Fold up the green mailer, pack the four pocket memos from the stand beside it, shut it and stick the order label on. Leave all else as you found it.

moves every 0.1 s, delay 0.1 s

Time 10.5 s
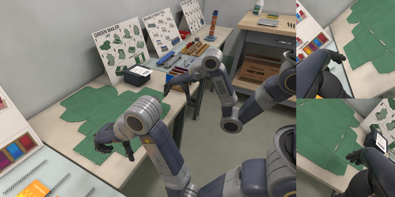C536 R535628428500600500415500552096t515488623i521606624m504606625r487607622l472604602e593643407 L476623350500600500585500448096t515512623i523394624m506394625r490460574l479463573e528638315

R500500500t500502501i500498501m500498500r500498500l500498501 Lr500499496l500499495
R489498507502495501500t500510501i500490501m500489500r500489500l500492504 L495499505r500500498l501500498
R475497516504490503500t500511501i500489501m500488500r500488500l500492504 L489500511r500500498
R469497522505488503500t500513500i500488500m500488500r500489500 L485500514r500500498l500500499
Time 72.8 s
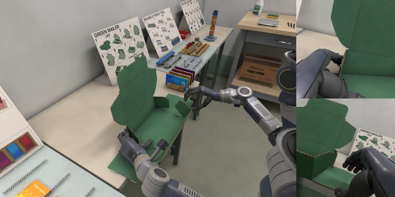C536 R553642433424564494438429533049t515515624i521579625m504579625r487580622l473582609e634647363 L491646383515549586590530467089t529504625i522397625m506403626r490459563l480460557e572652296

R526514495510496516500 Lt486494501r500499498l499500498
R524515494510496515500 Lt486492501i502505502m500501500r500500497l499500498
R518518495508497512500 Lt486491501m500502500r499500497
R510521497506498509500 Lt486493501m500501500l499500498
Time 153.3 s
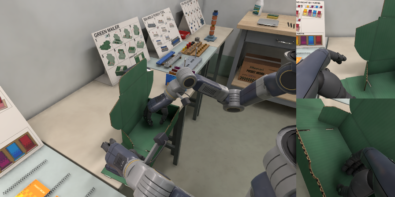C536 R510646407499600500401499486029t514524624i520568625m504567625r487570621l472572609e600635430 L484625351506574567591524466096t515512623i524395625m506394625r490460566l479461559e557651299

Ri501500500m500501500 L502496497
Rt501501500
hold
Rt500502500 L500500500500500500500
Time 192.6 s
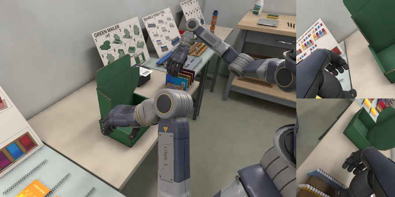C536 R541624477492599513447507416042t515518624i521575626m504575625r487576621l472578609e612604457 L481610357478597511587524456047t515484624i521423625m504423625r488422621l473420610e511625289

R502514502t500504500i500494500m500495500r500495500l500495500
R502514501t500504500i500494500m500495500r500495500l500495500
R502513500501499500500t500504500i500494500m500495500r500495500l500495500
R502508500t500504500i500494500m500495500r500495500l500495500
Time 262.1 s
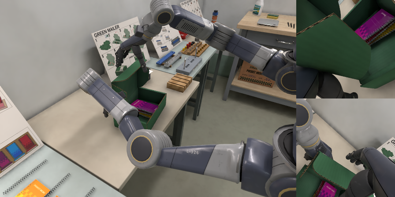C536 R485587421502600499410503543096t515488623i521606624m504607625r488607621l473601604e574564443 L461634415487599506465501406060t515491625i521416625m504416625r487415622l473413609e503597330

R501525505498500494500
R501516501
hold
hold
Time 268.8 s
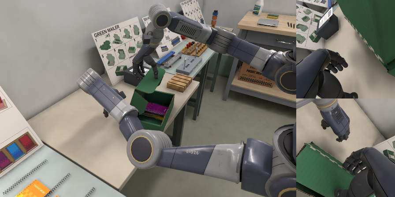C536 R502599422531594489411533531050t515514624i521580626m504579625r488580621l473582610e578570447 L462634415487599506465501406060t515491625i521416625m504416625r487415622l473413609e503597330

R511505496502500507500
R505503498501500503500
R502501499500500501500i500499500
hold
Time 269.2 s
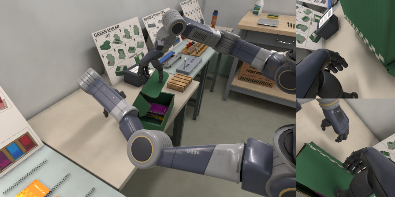C536 R506601421520598493408521533050t515514624i521580626m504579625r488580621l473582610e584573452 L462634415487599506465501406060t515491625i521416625m504416625r487415622l473413609e503597330

hold
R505503498502500504500e507500504
R510506496503501508500t499501500 L502499500
R513507496503501509500i501499499 L506499504
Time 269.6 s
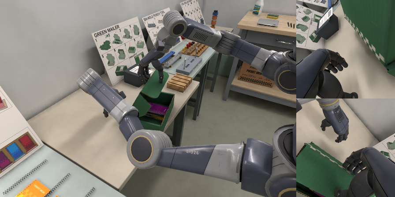C536 R506602421518598494407519533050t515514624i521579626m504579625r488580621l473582610e586573453 L462634415487599506465501406060t515491625i521416625m504416625r487415622l473413609e503597330

R512508496503500509500 L511499508500499500500
R511509496503500510500 L513500510
R511509496504500510500m499500500 L512500510500498500500
R510510496504500510500 L512499510
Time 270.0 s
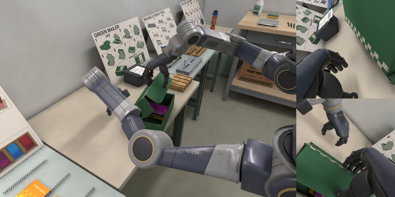C536 R511605419503600499406503534050t515514624i522579625m504580625r488580621l473582610e594578457 L465634418487599506466501406060t515491625i521416625m504416625r487415622l473413609e504598331

R509509496503500509500i499500501 L513499509500499500500
R506506497502499505500t500500501 L514499508500498500500e502501501
L514500508
R500501500500500500500t501500500 L514500507501498500500
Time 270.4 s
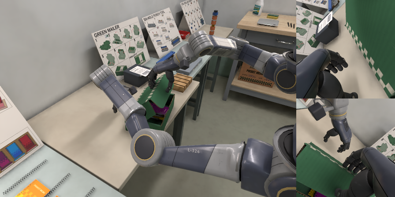C536 R514609418491600503406490533050t514514625i521580625m503580625r488580621l473582610e599582459 L471634422487599505468501405060t515491625i521416625m504416625r487415622l473413609e505599332

R500500500i500499500m501499500 L515500506501498500500
L515499504500498500500
L515499502500498500500
R501500499 L516499500500497500500
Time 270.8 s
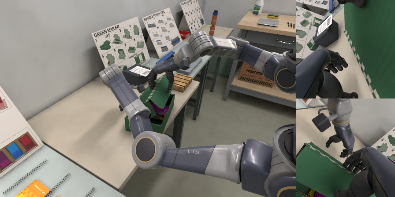C536 R514609419491600503406490534050t515514625i521579626m504580625r488580621l473582610e600582459 L477634425487599505471501404060t515491625i521416625m504416625r487415622l473413609e506602332

L515499498500497500500
L510500498
hold
hold
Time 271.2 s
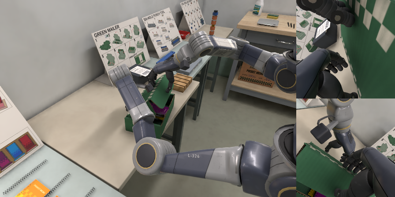C536 R514609418491600503406490533050t515514625i521579626m504580625r488580621l473582610e600582459 L482634425487599505474501403060t515491625i521416625m504416625r487415622l473413609e507605330

hold
L501499499
Rt500501499i500499499
L501499498
hold
Rt500501500i500499500
hold
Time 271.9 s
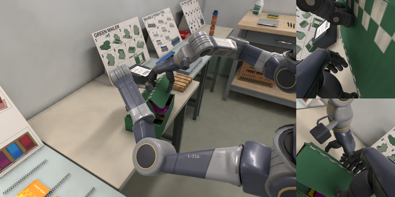C536 R514609419491600503406490533050t515514624i521579625m504580625r488580621l473582610e600582459 L482634425487599504474501403060t515491625i521416625m504416625r487415622l473413609e507605330

hold
L502499499
L504499498
R502504499500500501500t500502501i500499501 L504500497
R503508499501499503500 L504500497501499500500
R502512499502500507500
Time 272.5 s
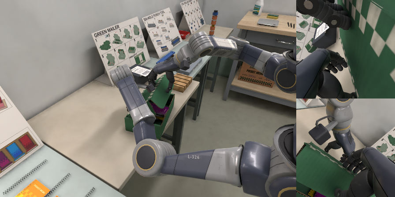C536 R514609418490599503406490533051t515514624i521579625m504579625r488580621l473582610e600583459 L483634425487599504474501403060t515491625i521416625m504416625r487415622l473413609e507606329

R502514500503500510500 L501499499500500500500
R501514500504500510500
R501514499504500510500m499500500
R502514498503500510500e514517500
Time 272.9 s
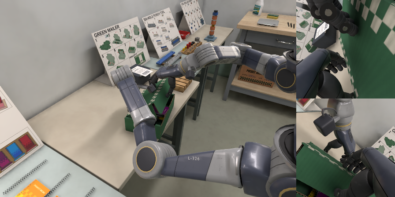C536 R514615419478597508408477532050t516514625i521579626m504579625r488580621l473582610e605589459 L484634424487599505475501403060t515491625i521416625m504416625r487415622l473413609e507607329

R504512498503500509500t499502500m500501500
R503507499502500506500i500500499
R501503499t499502499
hold
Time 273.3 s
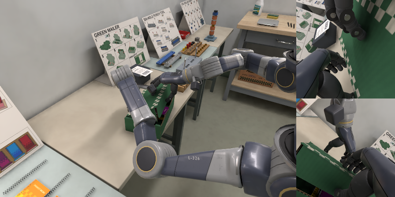C536 R515619418467594512412465531050t515514625i521579626m504580625r488580621l473582610e610596459 L484634424487599505475501403060t515491625i521416625m504416625r487415622l473413609e507607329

hold
R503505498501500504500
R506510497503500507500
R507512497502500505500m500499500
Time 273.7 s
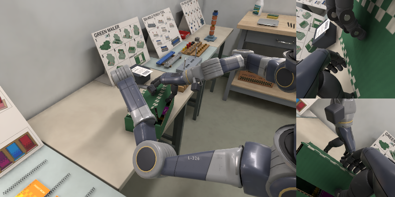C536 R515620418464593512413462531050t515514624i521579625m504580625r488580621l473582610e611597459 L484634424487599505475501403060t515491625i521416625m504416625r487415622l473413609e507607329

R507511497
R505506498498500495500
R503501498496500489500i500498501m500497500
R502499499495500485500t501505500i500498500m500498499r500496500l499496500e484478504
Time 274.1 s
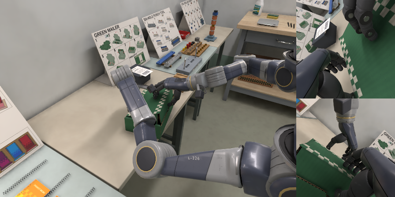C536 R517624417463592513413461531053t514513624i521581625m504582626r488580621l473582610e614601458 L484634424487599505475501403060t515491625i521416625m504416625r487415622l473413609e507607329

R502499498495500484500t501507500i500496500m500497499
R503502498495500485500t500498501i500499500m500497500r500501500l500501500 L501499499
R504506497496500488500
R503505498498500493500t500496500m500497500
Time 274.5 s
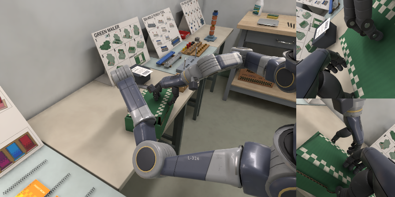C536 R519624417484599505407483533047t515519624i521579625m504581625r488577622l472579610e608593459 L484634424487599505475501403060t515491625i521416625m504416625r487415622l473413609e507607329

Rm500496500
R501500499
Rm500496500
R501501499
R502505499499500498500
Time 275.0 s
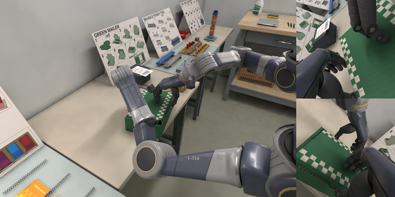C536 R520626416490599504406489533050t515515624i521579626m504580626r488580621l473582610e606593459 L484634424487599505475501403060t515491625i521416625m504416625r487415622l473413609e507607329

R504508498499500496500m500497499
R504509498499500496500
R502509498
R501509499499500499500
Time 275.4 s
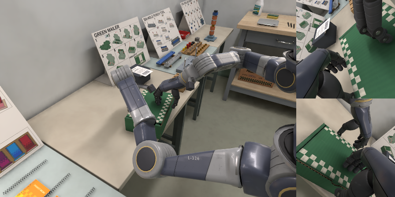C536 R521628416494600502406494533049t515515624i521580626m504577625r488580621l473582610e606593459 L484634424487599505475501403060t515491625i521416625m504416625r487415622l473413609e507607329

R501507499m500502500e501501500
hold
Rm500502501
Rm500502501
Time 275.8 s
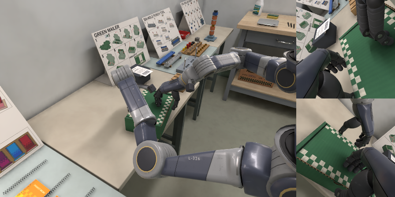C536 R521630416493600502406493533049t515515624i521580625m504578625r488580621l473582610e607594459 L484634424487599505475501403060t515491625i521416625m504416625r487415622l473413609e507607329

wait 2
R501500499i501499500m500503501
R501495499500500499500i501498500
R502494496502500504500
R505495493504500510500i499500500
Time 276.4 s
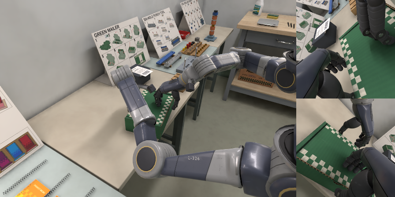C536 R521629416494600502406494533050t515515624i522579625m504580626r488580621l473582610e607594459 L484634424487599505475501403060t515491625i521416625m504416625r487415622l473413609e507607329

R506498492505500513500i499501500m500499500
R505501492505500515500
R504503493505500516500e515517497
R504503494506500516500
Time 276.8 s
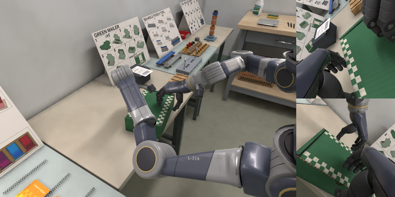C536 R522629413476597509409474532050t515515624i521579625m504580626r488580621l473582610e611599458 L484634424487599505475501403060t515491625i521416625m504416625r487415622l473413609e507607329

R503504495506500516500
R502505495505500516500
R501506497505500516500
R500506498505500515500e518518492
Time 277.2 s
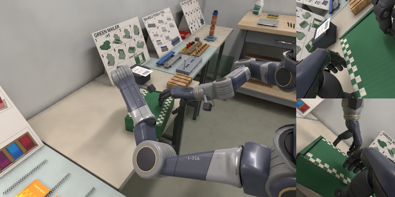C536 R522630412454587516418451529050t515515624i521579625m504580626r488580621l473582610e619608456 L484634424487599505475501403060t515491625i521416625m504416625r487415622l473413609e507607329

R500503498503500509500e510509495
hold
hold
hold
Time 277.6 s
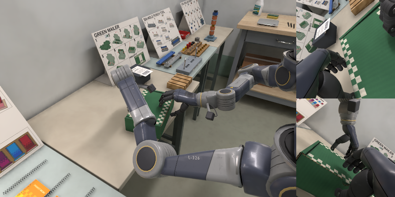C536 R522632411442579520426439527050t515515624i521579625m504580626r488580621l473582610e624613453 L484634424487599505475501403060t515491625i521416625m504416625r487415622l473413609e507606329

R496500501501500500500 L500499500
R492501503 L498499501
R490500503 L494500503500501500500
R489499503500501500500 L491500505500502500500
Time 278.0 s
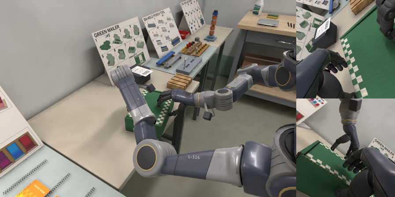C536 R520632413442579521426439526050t515514624i521579625m504580626r488580621l473582610e623613453 L483634425487599505475501403060t515491625i521416625m504416625r487415622l473413609e507606329

R489500503500502500500 L490499506500502500500
R489500504501503501500 L490499506500502500500
R489499503 L490499506500502500500
R488499503500502500500 L490499506501502500500
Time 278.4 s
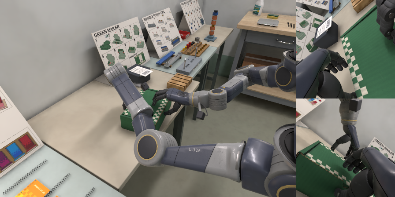C536 R515632415443579523427438528050t515514624i521579625m504580626r488580621l473582610e619614452 L478634428487599505472501404060t515491625i521416625m504416625r487415622l473413609e507602334

R488499503500503500500e486499500 L490499506501502500500
R489499503 L490499505500502501500
R494499502 L495499502
hold
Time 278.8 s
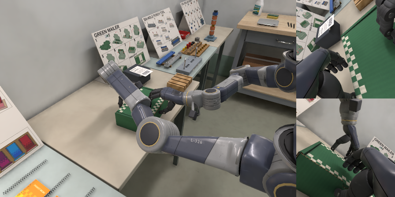C536 R509632416443579524427438530050t515514624i521579625m504580626r488580621l473582610e614614452 L474634431487599505469501405060t515491625i521416625m504416625r487415622l473413609e509596339

hold
hold
R509491499501502502500t500504500i500496500m500495499r500496500l500497500 L497498500t500496500i500504500m500504500r500504500l500504500
R517482502502503504500t500510500i500490500m500494499r500490500l500490500 L495495501500501500500t500489500i500512500m500512500r500512500l500512500
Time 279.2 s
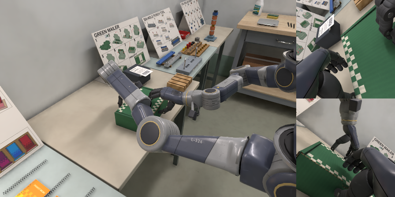C536 R510631416443578525428438530050t515514624i521579625m504580626r488580621l473582610e614614452 L474634431487599505469501405060t515491625i521416625m504416625r488415622l473413609e509595340

R520477512502502504500t500505500i500495500r500495500 L498486498500502499500t500489500i500512500m500512500r500512500l500511500
R518476524502502504500t500504500i500495500m500495500r500495500l500497500e528486510 L500479493500503499500t500489500i500510500m500510500r500511500l500509500
R516478535503503504500t500503500i500497500m500496500r500497500l500498500e536481511 L502477489500504500500t500497500
R513481543503503504500t499500500i501500500m500499500e542480508 L503478485499504500500t500497500l500503500
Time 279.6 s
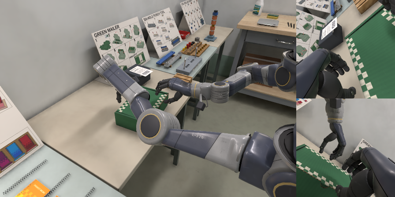C536 R518622424439574530433432531036t515521624i521571625m504572625r488572622l473573610e622612454 L472628430488599506465501406034t515478625i521429625m504429625r488429622l473426609e509591342

R510486549502502504500t500506499i500497499m500499500e544481503 L504481481499503499500i500502500
R508491552502502504500t500502500i500499500m500498500e542484500 L505483479499503499500t500493498i500504499m500502499
R505495552502502504500t501506499i500497500m500499500e533490496 L505486477499503499500t500498500i501500500m500501500
R503499552502502504500t501510498i500494499m500497499e525497494 L506488476500503499500i500499500m500500501
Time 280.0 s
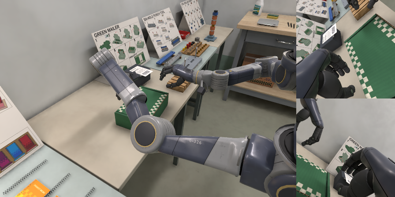C536 R522616447436569534438428531029t515525624i521569625m504570625r488570622l473572610e641603455 L474620422489599505461500408027t515474624i521433625m504431625r488430622l473428609e505591336

R499504552502502504500t500499500i500501500m500499500e516505493 L506491475500503499500m500499501
R495508551502502504500 L506493476499503499500
R490513548502503505500 L504496485e496501489
R486517544502503505500 L501499494
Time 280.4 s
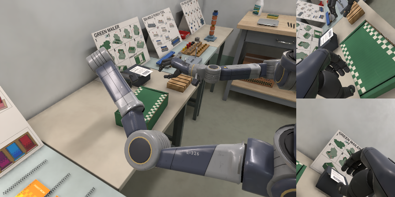C536 R521619470433564538444423531028t515526624i521569625m504569625r488570622l473572610e649605452 L476616413490599505457500410030t515475625i521431625m504431626r488430622l473428609e502595328

R478520537503503506500
R474522529503503506500e467548478
R483516514502502503500
R494505502 L501499498
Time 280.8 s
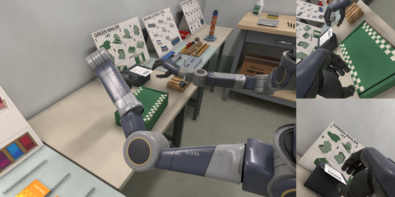C536 R512628486431558543450419530029t515525624i521570625m504569625r488570622l473572610e639622445 L476616412490599505457500410030t515475625i521431625m504431626r488430622l473428609e501595327

hold
hold
hold
R500499499
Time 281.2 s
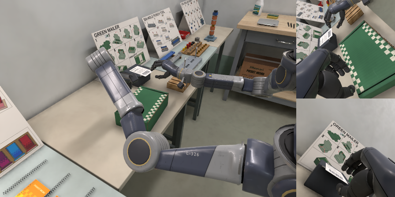C536 R511628486431557544451418530029t515525624i521570625m504569625r488570622l473572610e637625444 L476616412490599505457500410030t515475625i521431625m504431626r488430622l473428609e501595326

L500500499
L500500499
hold
hold
R495502502
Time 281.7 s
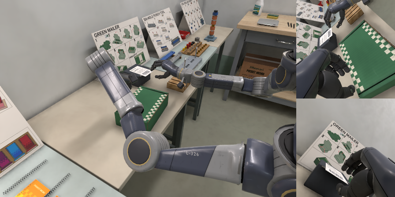C536 R511628486431557544451418530029t515525624i521570625m504569625r488570622l473572610e637625444 L476616412490599505457500410030t515475625i521431625m504431626r488430622l473428609e501595327

R489505505
R486506507500501501500
R487504507
R487502507
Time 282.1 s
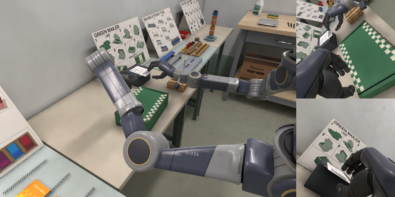C536 R506630489431557544452418530029t515525624i521570625m504569625r488570622l473572610e632627443 L476616412490599505457500410030t515475625i521431625m504431626r488430622l473428609e501595327

R488500508
R493499504500500500500
hold
hold
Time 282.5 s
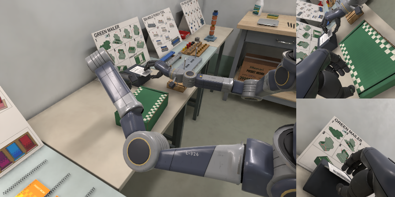C536 R502631492431557544452418530029t515525624i521570625m504569625r488570622l473572610e627628442 L476616412490599505457500410030t515475625i521431625m504431626r488430622l473428609e501595327

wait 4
R500498499
hold
hold
hold
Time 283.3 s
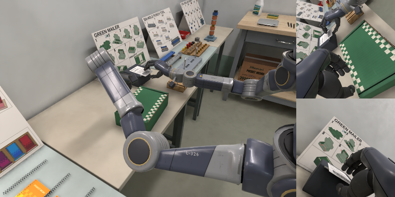C536 R502631492431557544452418530029t515525624i521570625m504569625r488570622l473572610e627628443 L476616412490599505457500410030t515475625i521431625m504431626r488430622l473428609e501595327

Rt500503500i500496500m500496500r500495500l500496500
hold
Rt500503500i500496500m500496500r500495500l500496500
Rt500503500i500496500m500496500r500495500l500495500
Ri500496500m500496500r500495500l500495500
